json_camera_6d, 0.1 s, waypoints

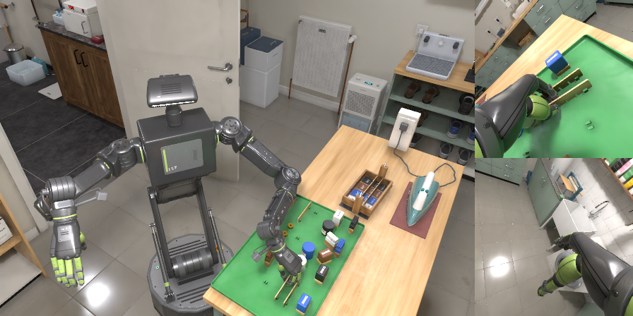R -438 298 1056, 0 77 64, 20 63 -75, 96, tips 15 -12 123, 21 106 124, 4 106 125, -13 107 122, -28 104 102. L 182 448 1381, 0 77 64, -81 -38 44, 0, tips 15 -41 124, 23 -55 125, 7 -55 125, -10 -40 64, -21 -39 57. Base. Camera 1256, 0 -77 -64
{"right": {"position": [-0.438, 0.298, 1.056], "rotation": [0.980, -0.126, 0.157, 0.201, 0.627, -0.753], "gripper": 0.096, "thumb": [0.015, -0.012, 0.123], "index": [0.021, 0.106, 0.124], "middle": [0.004, 0.106, 0.125], "ring": [-0.013, 0.107, 0.122], "little": [-0.028, 0.104, 0.102]}, "left": {"position": [0.182, 0.448, 1.381], "rotation": [-0.583, 0.521, -0.623, -0.812, -0.378, 0.444], "gripper": 0.000, "thumb": [0.015, -0.041, 0.124], "index": [0.023, -0.055, 0.125], "middle": [0.007, -0.055, 0.125], "ring": [-0.010, -0.040, 0.064], "little": [-0.021, -0.039, 0.057]}, "base": [0.000, 0.000, 0.000]}

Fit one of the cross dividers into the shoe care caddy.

{"right": {"position": [-0.438, 0.298, 1.056], "rotation": [0.980, -0.126, 0.156, 0.201, 0.627, -0.753], "gripper": 0.096, "thumb": [0.015, -0.012, 0.123], "index": [0.021, 0.106, 0.124], "middle": [0.004, 0.106, 0.125], "ring": [-0.013, 0.107, 0.122], "little": [-0.028, 0.104, 0.102]}, "left": {"position": [0.183, 0.435, 1.371], "rotation": [-0.575, 0.522, -0.629, -0.818, -0.367, 0.443], "gripper": 0.000, "thumb": [0.016, -0.050, 0.121], "index": [0.023, -0.049, 0.123], "middle": [0.005, -0.050, 0.123], "ring": [-0.010, -0.040, 0.061], "little": [-0.020, -0.040, 0.054]}, "base": [0.000, -0.001, 0.000]}
